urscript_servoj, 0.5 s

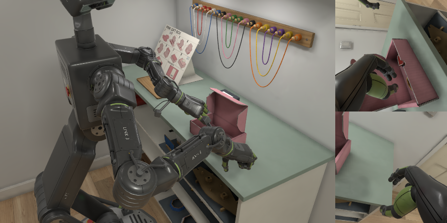R joints -38 68 26 124 46 -48 46, 396 -401 923, 13 15 -98, 97 -20 10, 62, tips 15 8 124, 24 85 126, 7 85 126, -10 41 66, -21 39 60. L joints 70 13 -98 111 14 -72 26, 447 -85 926, 64 21 -74, -31 95 0, 13, tips 15 -33 124, 23 -61 125, 6 -61 125, -10 -40 66, -22 -39 60. Torso joints 461. Base. Camera -155 -1011 1614, 37 78 -51, 90 -44 -2
servoj([-0.6704, 1.1904, 0.4484, 2.1674, 0.8105, -0.8424, 0.8060]) # right
rq_move(91) # right
set_thumb([0.015, 0.008, 0.124]) # right
set_index([0.024, 0.085, 0.126]) # right
set_middle([0.007, 0.085, 0.126]) # right
set_ring([-0.010, 0.041, 0.066]) # right
set_little([-0.021, 0.039, 0.060]) # right
servoj([1.2283, 0.2245, -1.7156, 1.9454, 0.2461, -1.2533, 0.4457]) # left
rq_move(221) # left
set_thumb([0.015, -0.033, 0.124]) # left
set_index([0.023, -0.061, 0.125]) # left
set_middle([0.006, -0.061, 0.125]) # left
set_ring([-0.010, -0.040, 0.066]) # left
set_little([-0.022, -0.039, 0.060]) # left
set_torso([0.461])
set_base([0.000, 0.000, 0.0000])

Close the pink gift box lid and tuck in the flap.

servoj([-0.6715, 1.1902, 0.4496, 2.1663, 0.8129, -0.8424, 0.8048]) # right
rq_move(90) # right
set_index([0.024, 0.086, 0.126]) # right
servoj([1.2272, 0.2225, -1.7161, 1.9437, 0.2447, -1.2536, 0.4460]) # left
set_middle([0.006, -0.061, 0.126]) # left
set_ring([-0.010, -0.040, 0.067]) # left
set_little([-0.021, -0.039, 0.060]) # left
set_base([0.004, -0.003, 0.0286])
